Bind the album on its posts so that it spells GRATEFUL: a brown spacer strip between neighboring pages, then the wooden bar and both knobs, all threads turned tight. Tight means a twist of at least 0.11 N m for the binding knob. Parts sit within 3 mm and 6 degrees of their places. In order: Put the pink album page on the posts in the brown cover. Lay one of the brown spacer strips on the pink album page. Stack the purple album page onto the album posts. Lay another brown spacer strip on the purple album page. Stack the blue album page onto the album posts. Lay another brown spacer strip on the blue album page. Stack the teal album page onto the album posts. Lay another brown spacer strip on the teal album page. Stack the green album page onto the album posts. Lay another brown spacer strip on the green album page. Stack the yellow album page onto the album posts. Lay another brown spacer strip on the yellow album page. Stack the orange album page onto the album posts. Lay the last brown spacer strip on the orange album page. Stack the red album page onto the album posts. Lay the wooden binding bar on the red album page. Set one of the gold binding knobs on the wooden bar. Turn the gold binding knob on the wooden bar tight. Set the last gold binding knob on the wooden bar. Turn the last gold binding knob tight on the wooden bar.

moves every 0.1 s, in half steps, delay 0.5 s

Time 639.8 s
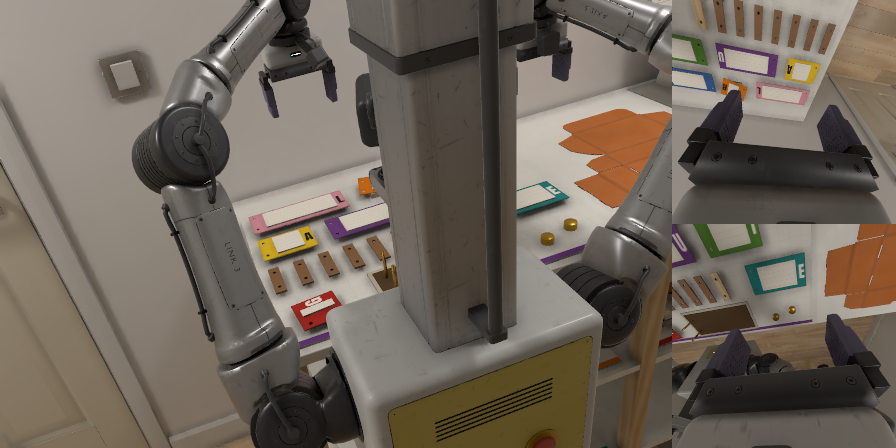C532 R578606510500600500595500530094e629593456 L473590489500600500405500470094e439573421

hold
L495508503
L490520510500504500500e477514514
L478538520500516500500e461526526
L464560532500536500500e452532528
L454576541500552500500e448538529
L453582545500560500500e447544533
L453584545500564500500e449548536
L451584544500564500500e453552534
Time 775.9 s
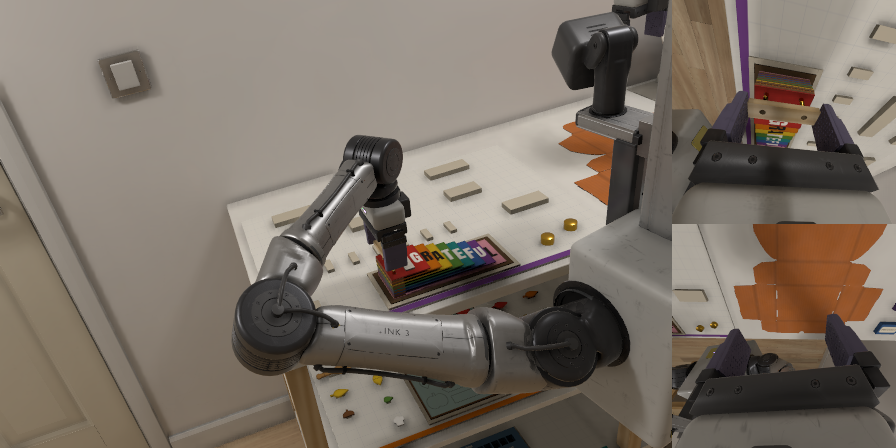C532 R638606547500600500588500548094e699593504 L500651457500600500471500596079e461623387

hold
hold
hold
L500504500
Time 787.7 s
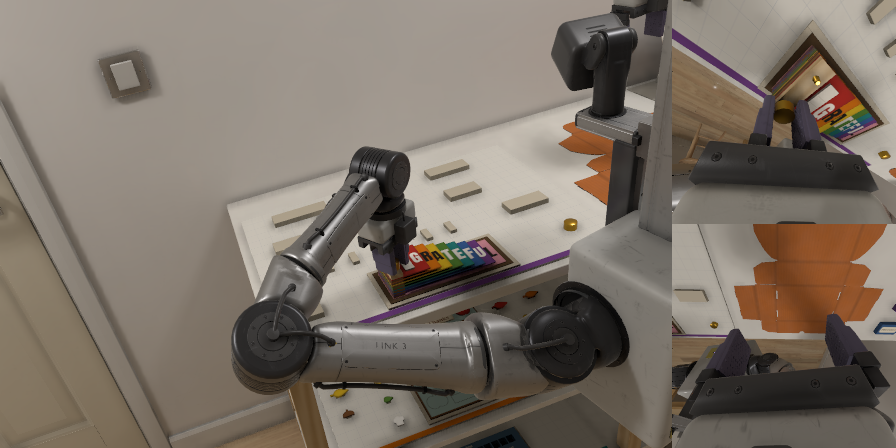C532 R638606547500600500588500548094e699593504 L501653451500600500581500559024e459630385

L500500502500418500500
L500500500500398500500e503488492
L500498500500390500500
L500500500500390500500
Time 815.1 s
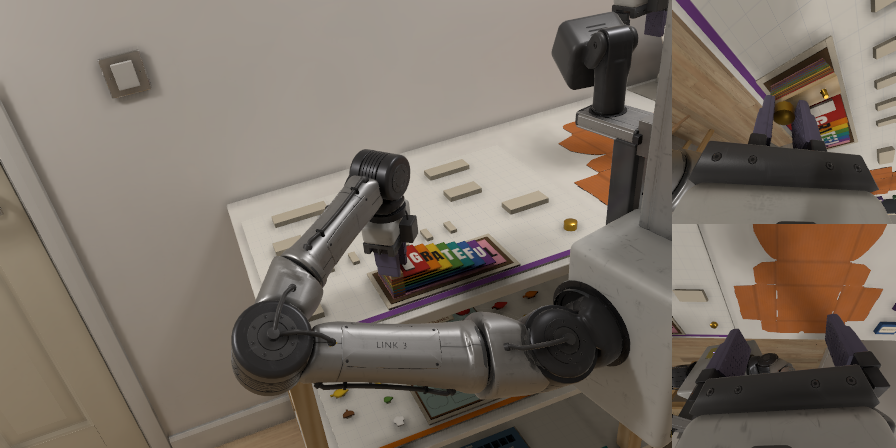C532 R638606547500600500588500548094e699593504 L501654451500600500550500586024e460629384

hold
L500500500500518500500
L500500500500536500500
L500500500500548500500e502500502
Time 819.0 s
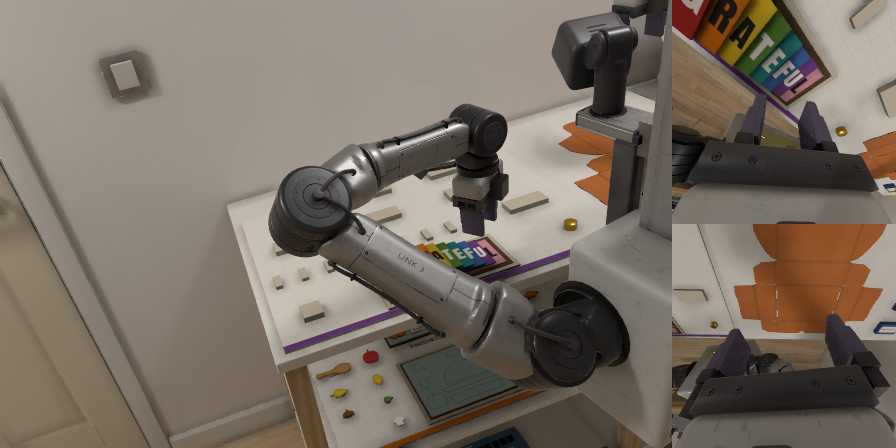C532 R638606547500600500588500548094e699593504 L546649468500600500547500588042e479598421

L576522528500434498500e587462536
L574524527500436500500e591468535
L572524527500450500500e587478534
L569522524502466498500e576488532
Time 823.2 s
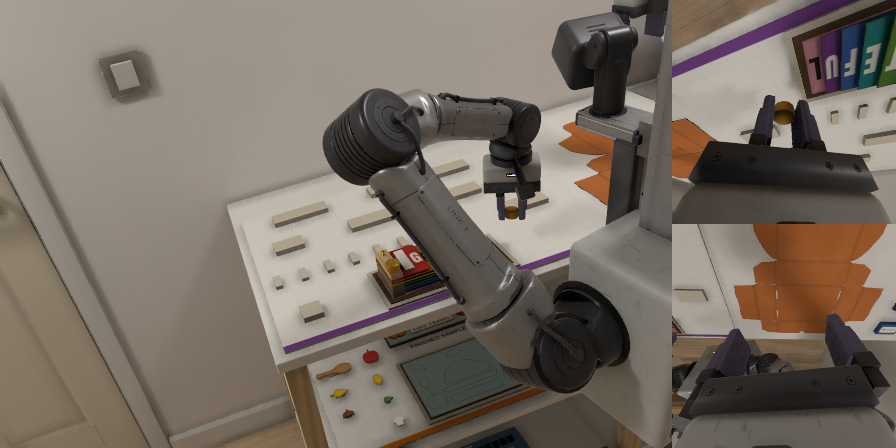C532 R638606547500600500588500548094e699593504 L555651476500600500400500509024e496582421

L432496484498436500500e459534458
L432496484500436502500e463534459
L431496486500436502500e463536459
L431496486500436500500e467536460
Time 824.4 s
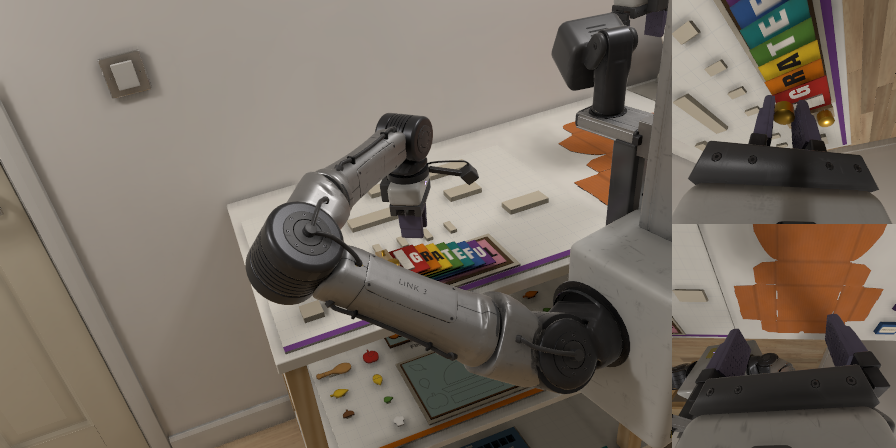C532 R638606547500600500588500548094e699593504 L509647465500600500482500402024e470605392

L498504500
L500506500
hold
L500502500
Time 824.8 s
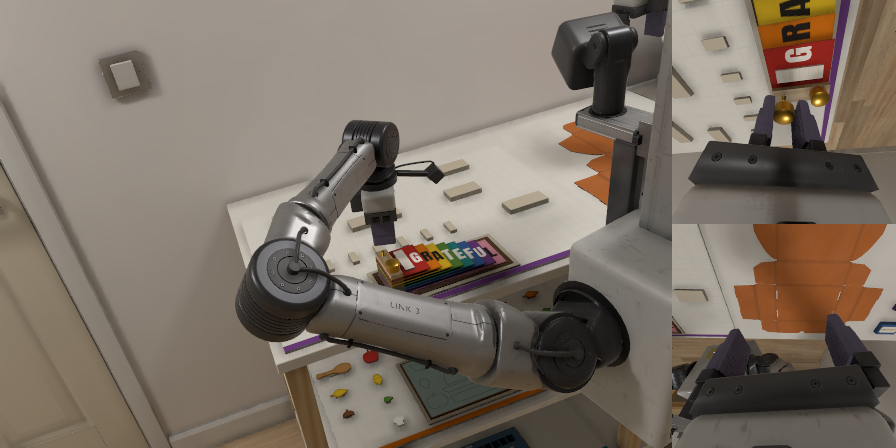C532 R638606547500600500588500548094e699593504 L498646462500600500498500400024e467611388

L502502500
hold
hold
L500500500
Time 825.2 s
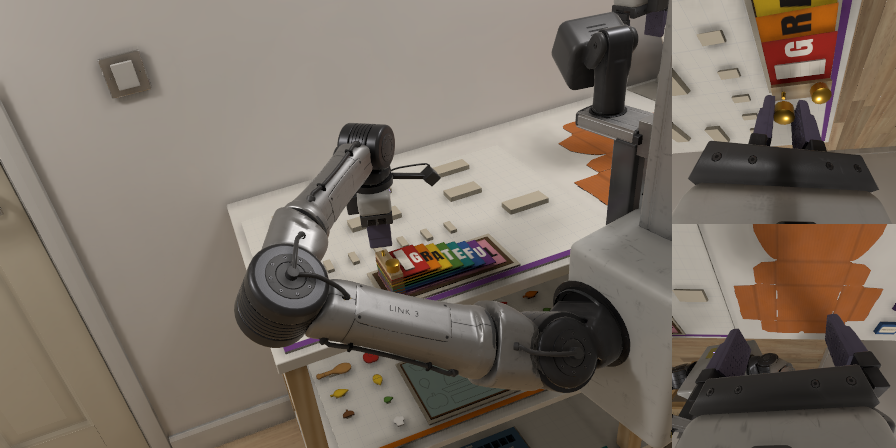C532 R638606547500600500588500548094e699593504 L498647462500600500498500400024e466611387

hold
hold
L500514500
L500526500
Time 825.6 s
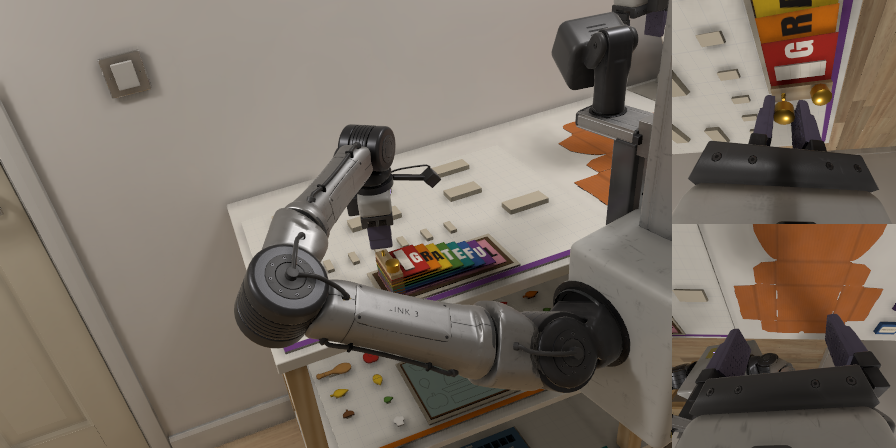C532 R638606547500600500588500548094e699593504 L498648462500600500498500400024e466611387

L500524500
L500516500
L500510500
L500508500
L500506500
hold
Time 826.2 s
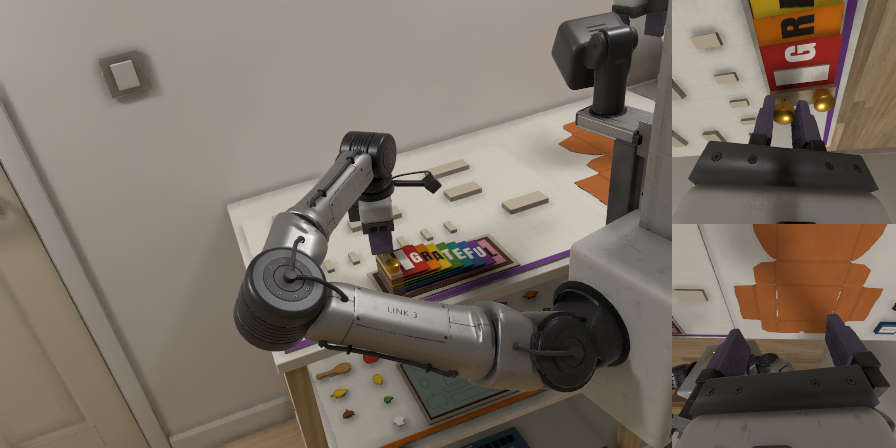C532 R638606547500600500588500548094e699593504 L498652462500600500498500400024e465613388

hold
L500502500500530500500
L500502500500562500500
L500502500500586500500e495510503
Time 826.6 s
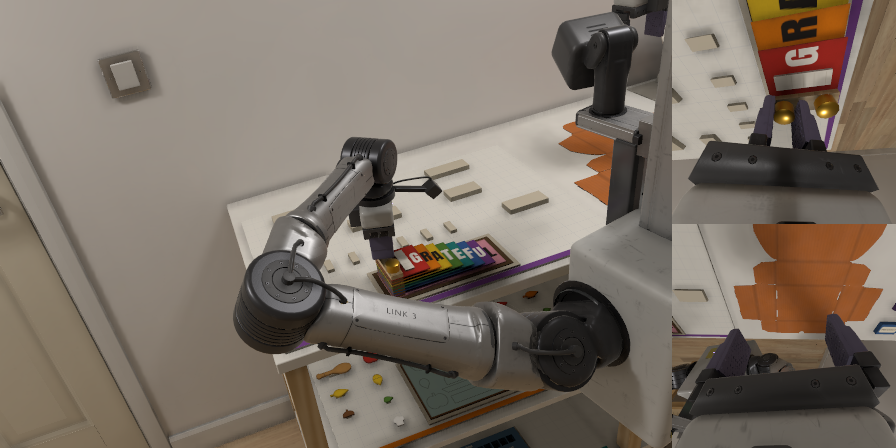C532 R638606547500600500588500548094e699593504 L498653462500600500498500400024e465614388

L500502502500602500500
L500502502500610500500
L500502502500610500500e493516505
L500502502500610500500
L500502502500612500500
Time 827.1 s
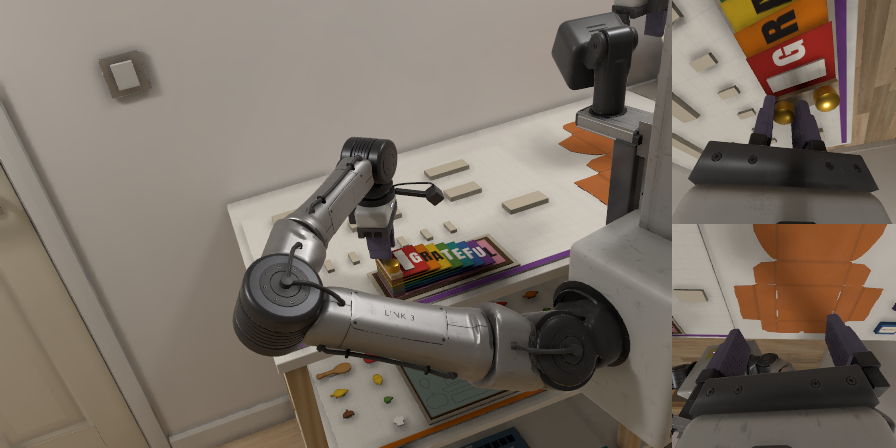C532 R638606547500600500588500548094e699593504 L498653462500600500450500413024e464615388

L500502502500612500500e495512505
L500502502500610500500
L500502502500610500500
L502502502500612500500e495512507
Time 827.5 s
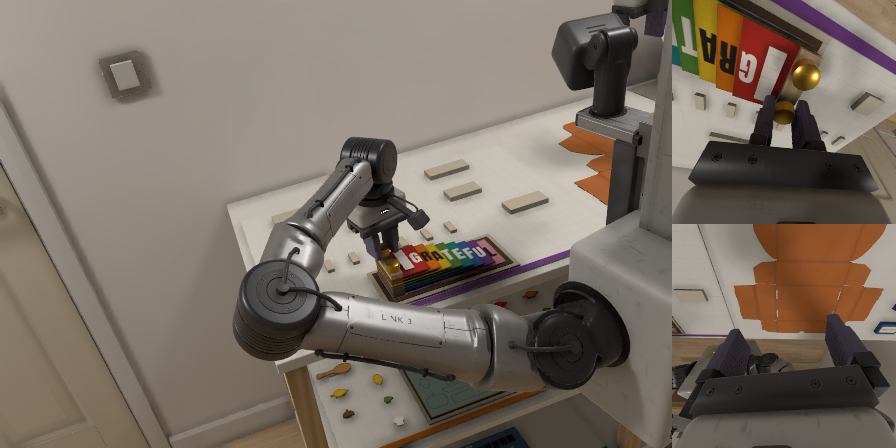C532 R638606547500600500588500548094e699593504 L498653462500600500405500468024e463619390

L502502502500612500500
L502502502500612500500
L502502502500610500500e495512505
L502502500500610500500
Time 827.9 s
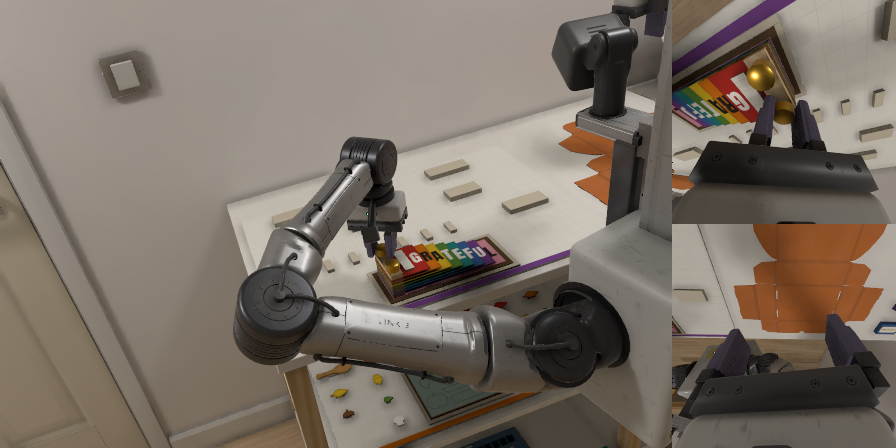C532 R638606547500600500588500548094e699593504 L498653462500600500413500549024e461622391

L502502500500610500500
L502502500500612498500e497512504
L502502500500612498500
L502502500500610500500
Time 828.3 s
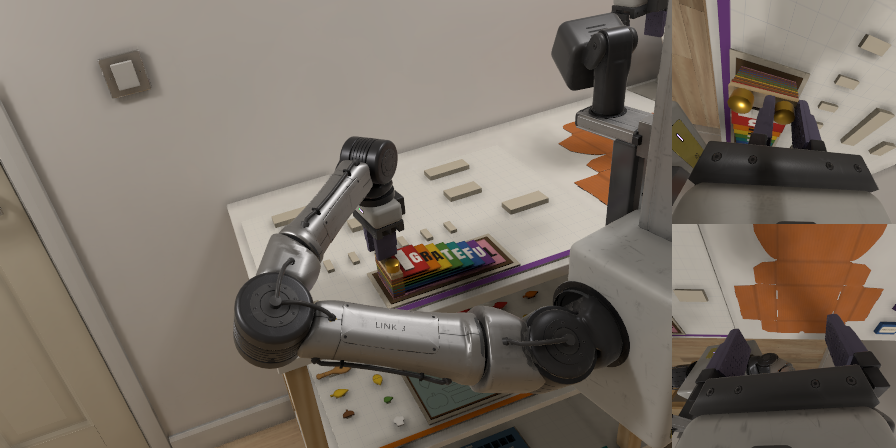C532 R638606547500600500588500548094e699593504 L498653462500600500479500598024e460625392

L502502500500610500500e497510506
L502502500500608500510
L502502498500594500507
L502502498500568500500
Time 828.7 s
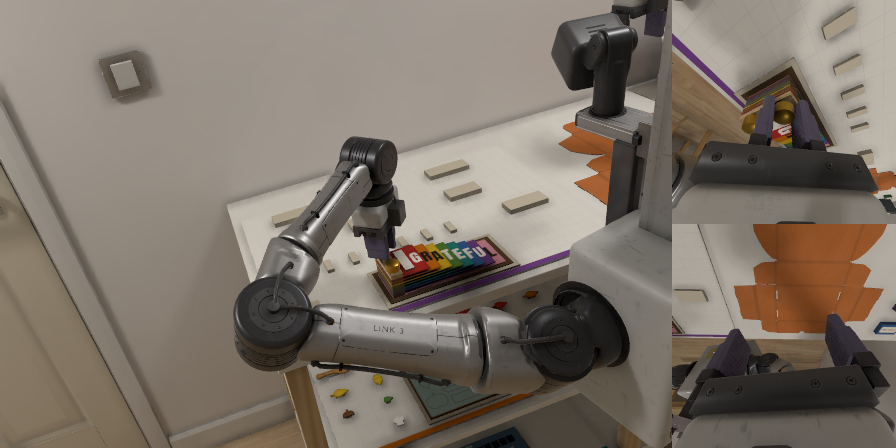C532 R638606547500600500588500548094e699593504 L498653463500600500559500581024e459628393

L500502498500512500500e500498498
L500502498500456500500
L500500500500418500500
L500500502500398500500e503488494
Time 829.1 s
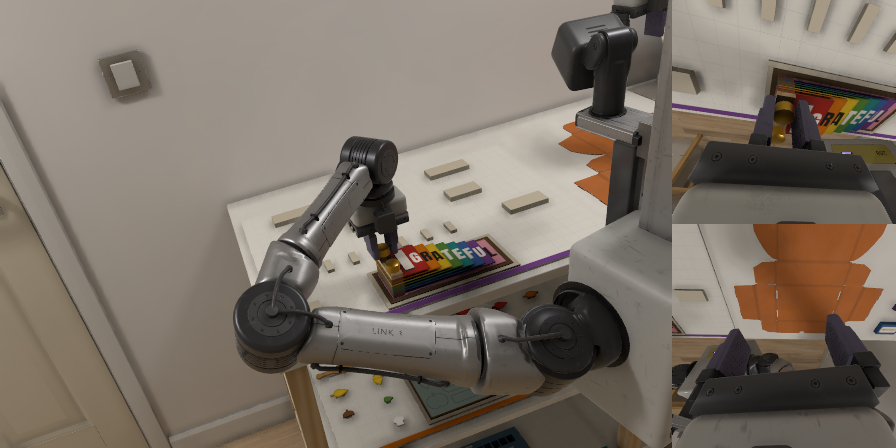C532 R638606547500600500588500548094e699593504 L498653463500600500599500516024e459630395

L500498502500390500500
L500498500500390500500
L500500500500390500500e503486492
L500500500500390500500
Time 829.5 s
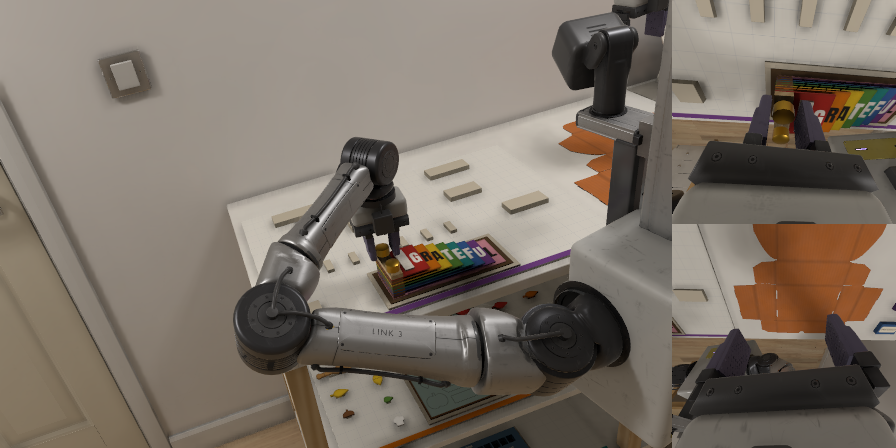C532 R638606547500600500588500548094e699593504 L498654462500600500593500537031e459630394

L500500500500390500500
L500502500500390500500e505486493
L500500500500390500500
L500498498500390500500
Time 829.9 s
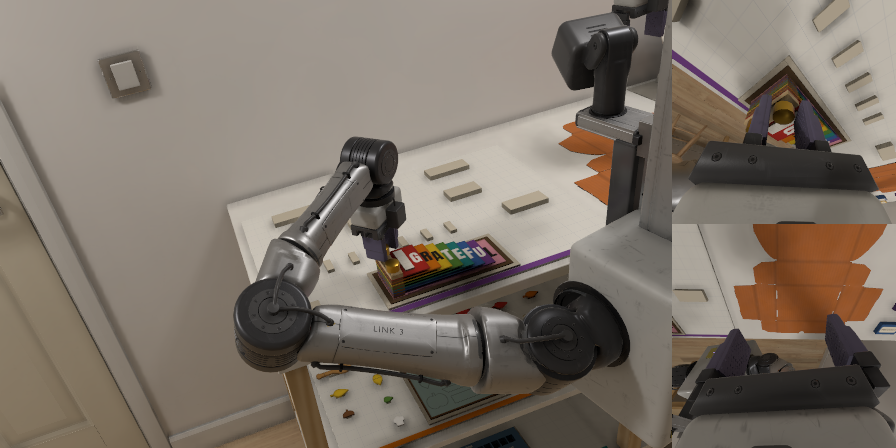C532 R638606547500600500588500548094e699593504 L498654463500600500535500594031e460627393

L500500500500390500500e505486495
L500500500500390500500
L500500500500390500500
L500500500500390500500e507484495
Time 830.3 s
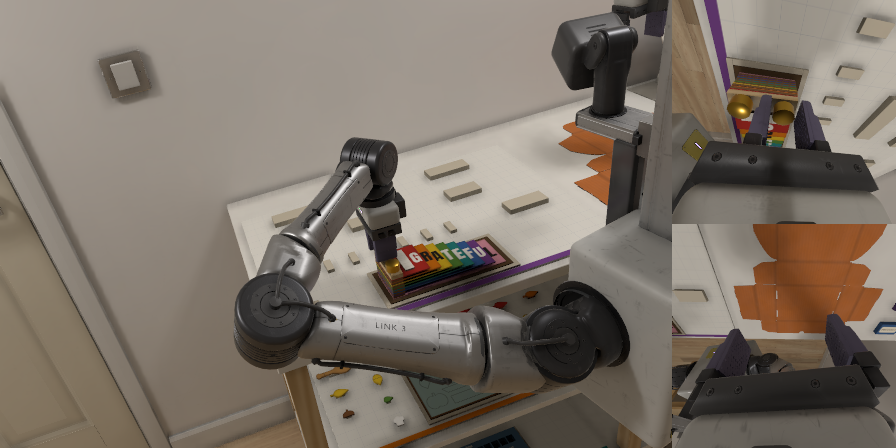C532 R638606547500600500588500548094e699593504 L498654463500600500454500589031e461624392

L500500500500390500500
L498500500500392500500
L500500500500390500500e507482493
L500500500500390500500
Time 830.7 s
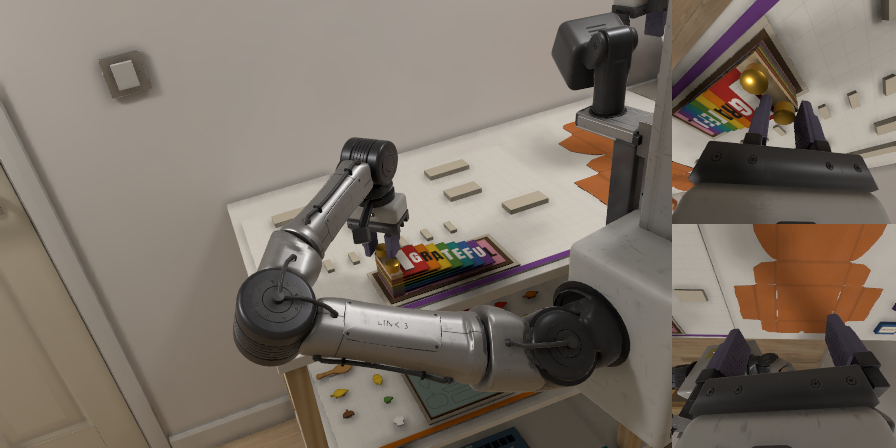C532 R638606547500600500588500548094e699593504 L498654462500600500403500525031e461622391

L500500500500390500500
L500500500500394500488e507484493
L500500500500408500500
L500500500500428500500
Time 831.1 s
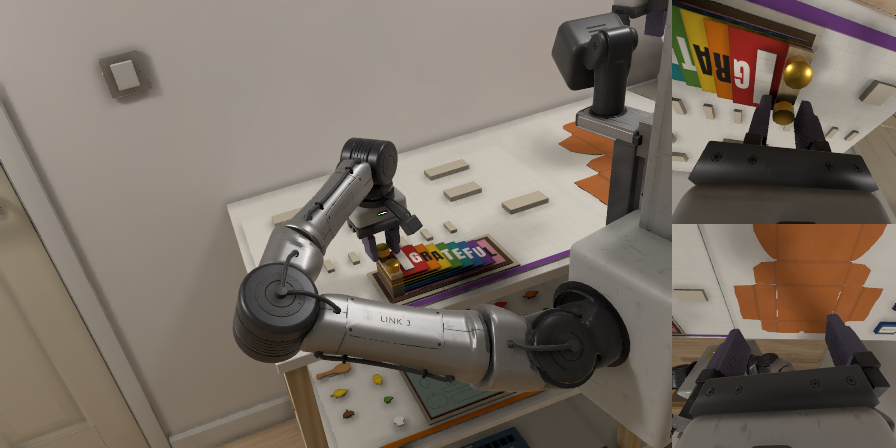C532 R638606547500600500588500548094e699593504 L498654462500600500417500445031e463618389

L500500500500460500500
L500500500500486500500
hold
L500500500500500500492
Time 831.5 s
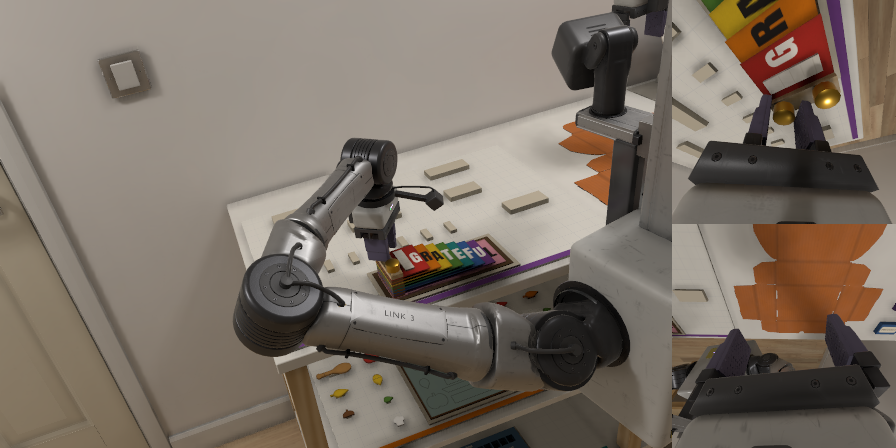C532 R638606547500600500588500548094e699593504 L498654462500600500480500402031e465615388

hold
hold
L500500500500530500500e500500500
L500498500500562500500
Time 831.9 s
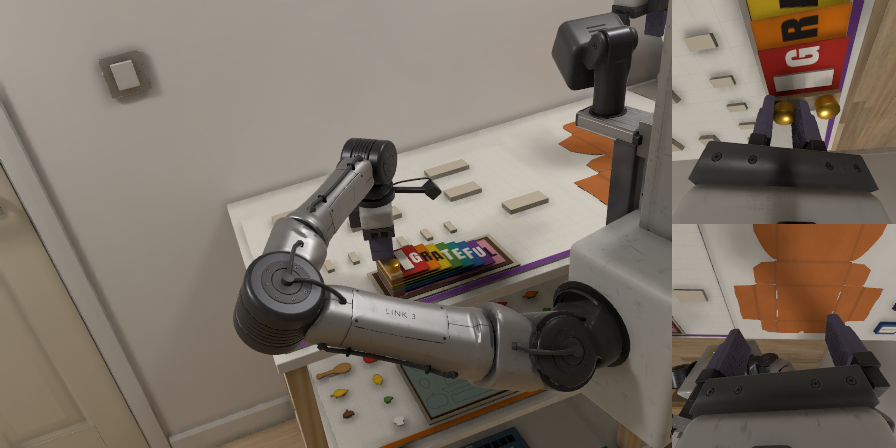C532 R638606547500600500588500548094e699593504 L498654462500600500498500400024e465614388

L500498500500586500500
L500498500500602500500e493514505
L500498500500608500500
L500498500500610500500
L500500500500610500500e495512505
L500500500500610500500
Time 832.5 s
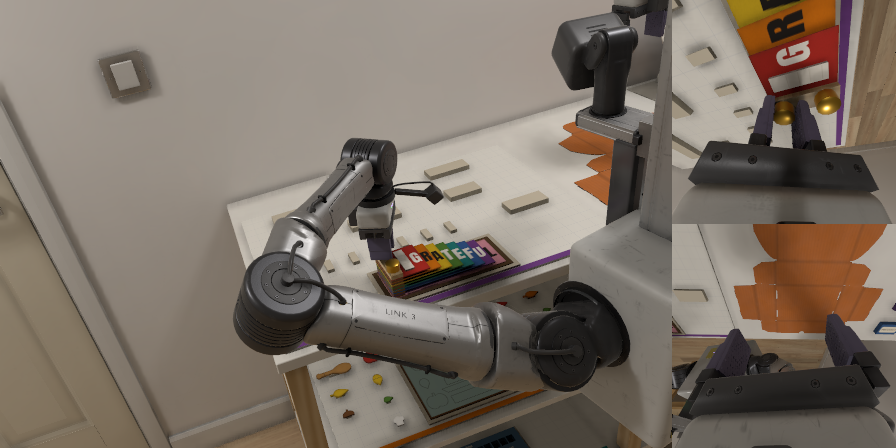C532 R638606547500600500588500548094e699593504 L498654462500600500467500406024e464616389

L500498500500610500500
L500498500498610500500e495512505
L500500500500610500500
L500498500500610500500
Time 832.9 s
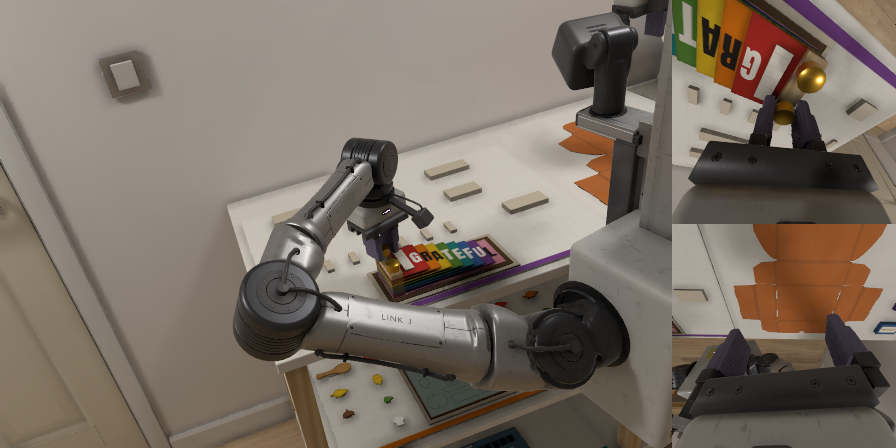C532 R638606547500600500588500548094e699593504 L498654462500600500408500460024e462619390

L500498500500610500500e497510506
L500500500500610500500
L500498500500610500500
L500498500500610500500e497510506
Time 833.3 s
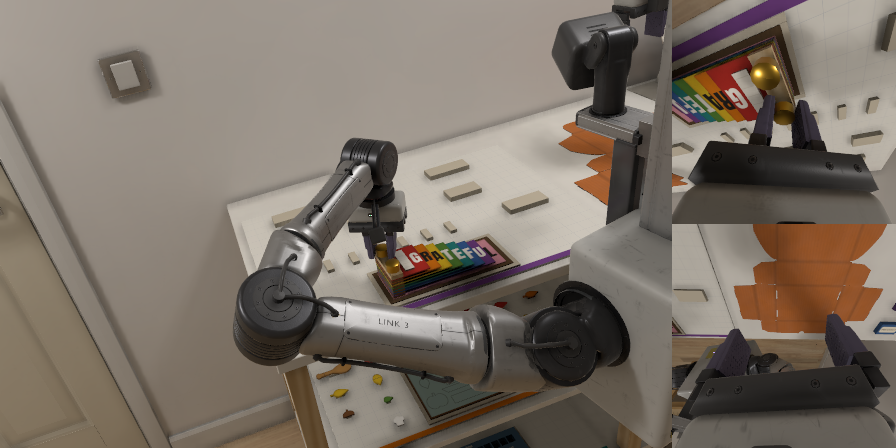C532 R638606547500600500588500548094e699593504 L498654462500600500409500541024e461623391

L500500500500610500500
L500500500500610500500
L500500500500610500500e497508504
L500500500500608500500
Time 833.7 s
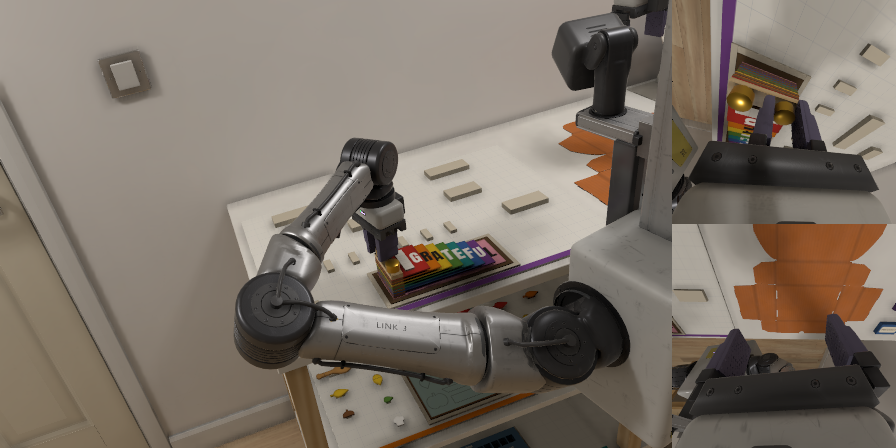C532 R638606547500600500588500548094e699593504 L498654462500600500469500595024e460626392

L500500500500608500500
L500500500500608500510e497510506
L500500500500594500507
L500500500500568500500
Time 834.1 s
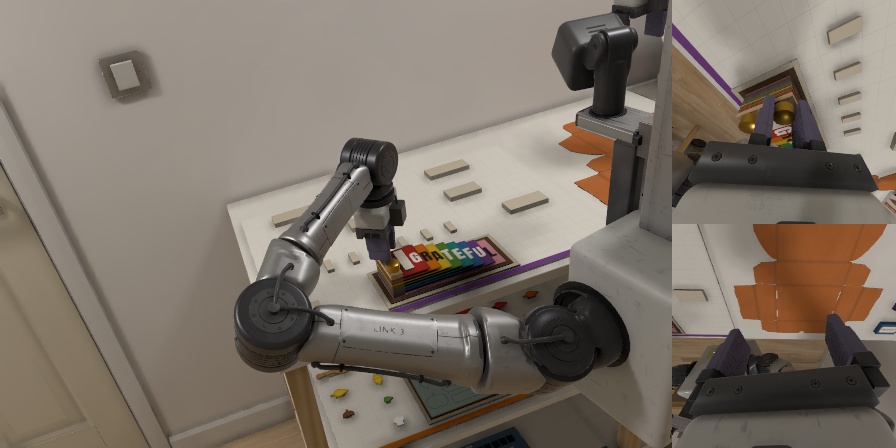C532 R638606547500600500588500548094e699593504 L498654462500600500550500586024e459628393

L500500500500512500500
L500500500500456500500
L500500500500418500500e503490494
L500498500500398500500
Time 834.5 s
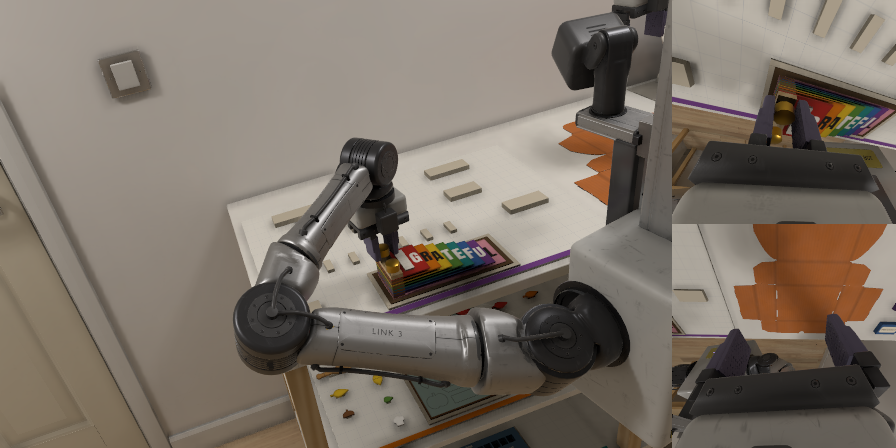C532 R638606547500600500588500548094e699593504 L498654462500600500597500523024e459630394

L500498500500390500500e505484493
L500500500500390500500
L500500500500390500500
L500500500500390500500e503488494
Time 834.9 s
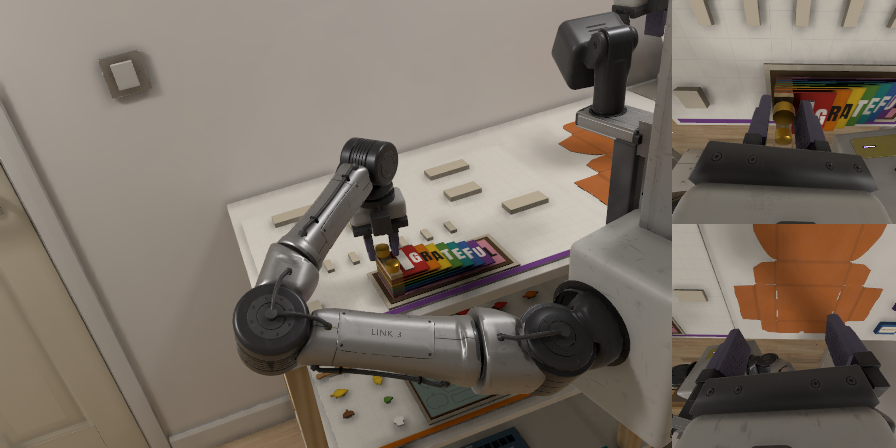C532 R638606547500600500588500548094e699593504 L498654462500600500596500528031e459630394

L500500500500390500500
L500500500500390500500e505484493
L500500500500390500500
L500500500500390500500
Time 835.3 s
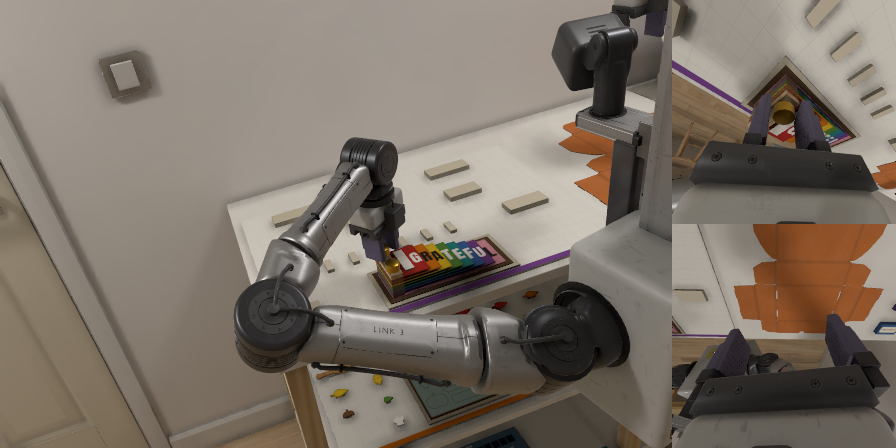C532 R638606547500600500588500548094e699593504 L498654462500600500545500589031e460628393

L500500500500390500500e505486495
L500500500500390500500
L500500500500390500500
L500500500500390500500e507484495
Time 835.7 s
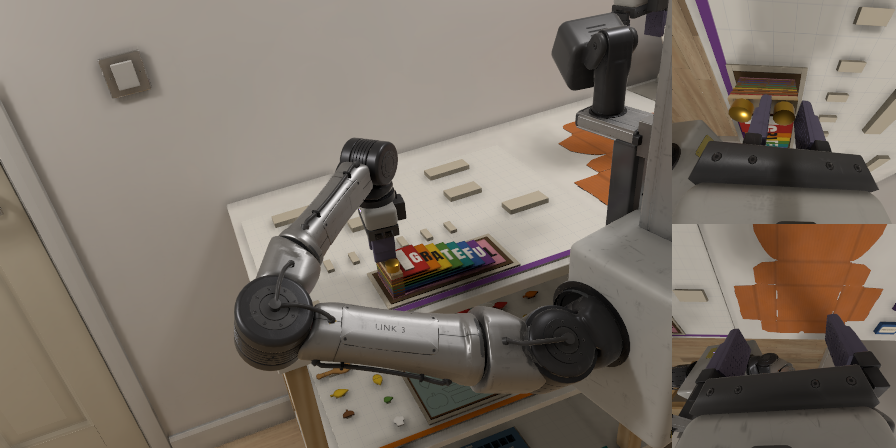C532 R638606547500600500588500548094e699593504 L498654462500600500464500593031e461624392

L500500500500390500500
L500498500500390500500e507482493
L500500500500390500500
L500500500500392500500
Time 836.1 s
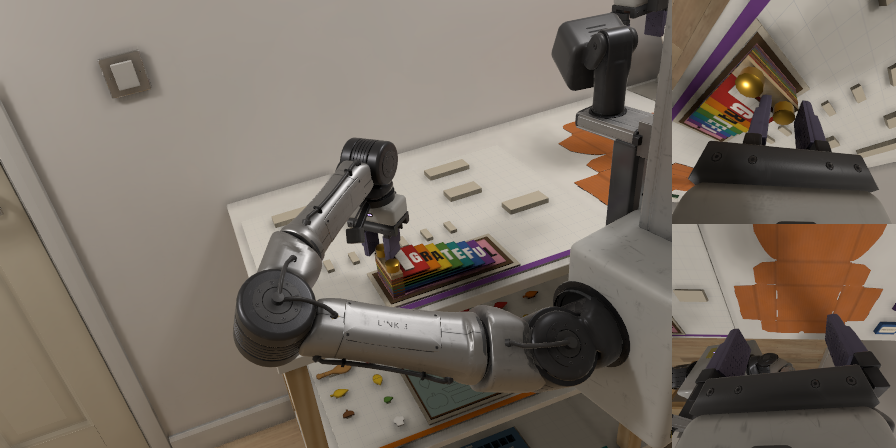C532 R638606547500600500588500548094e699593504 L498654462500600500406500535031e461622391

L500500500500390500500e507482493
L500500500500392500488
L500500500500408500500
L500500500500428500500
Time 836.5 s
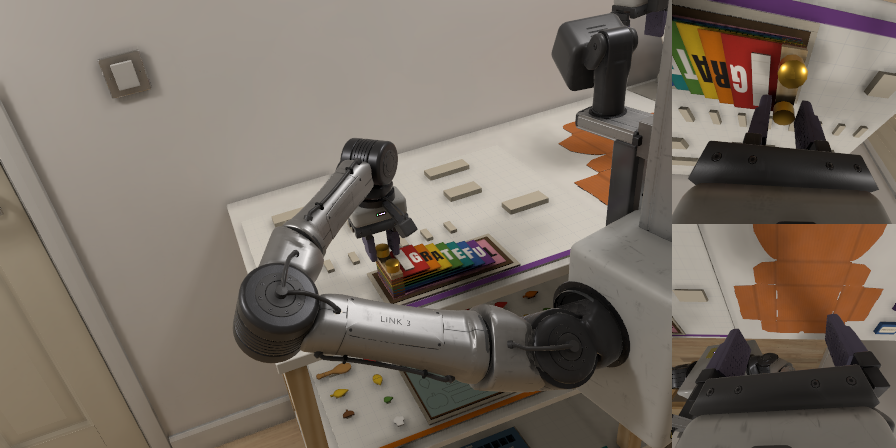C532 R638606547500600500588500548094e699593504 L498654462500600500411500454031e463618389

L500498500502460500500
L500500500500486500500
Le502494498
hold
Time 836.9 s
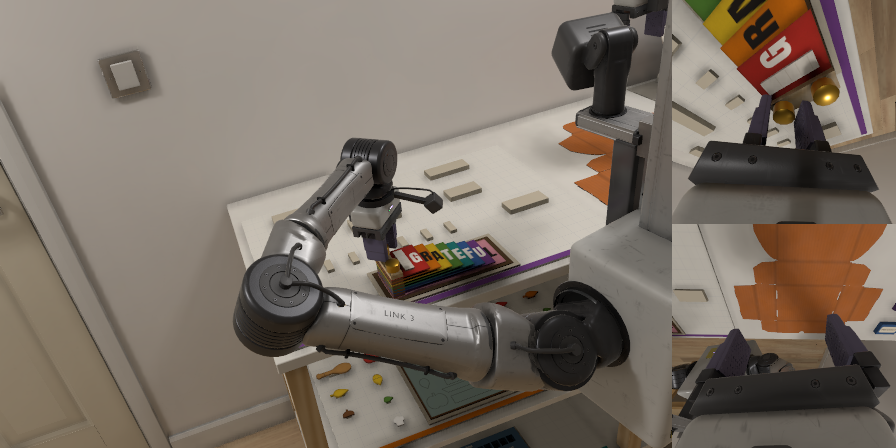C532 R638606547500600500588500548094e699593504 L498654462500600500472500404031e464615388

L500500500500500500492
hold
hold
L500500500500530500500
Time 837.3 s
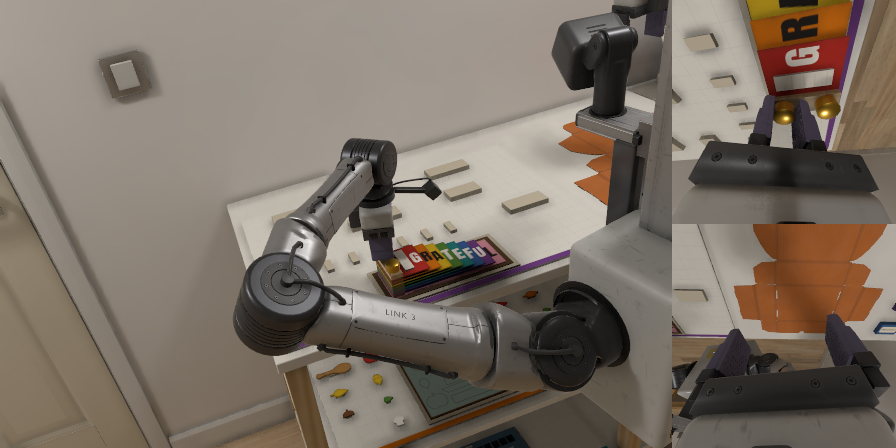C532 R638606547500600500588500548094e699593504 L498654463500600500498500400024e465614388

L500500500500562500500
L500500500500586500500e493512503
L500500500500602500500
L500500500500608500500
L500500498500610500500e495514503
